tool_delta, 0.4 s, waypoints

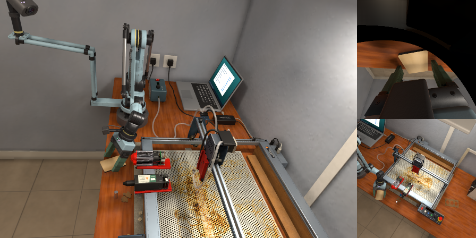R -153 740 678, -38 89 -25, 55 0 -83, 76. Camera 752, 9 58 81, 99 -16 0

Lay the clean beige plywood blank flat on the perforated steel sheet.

R500500500500500500473
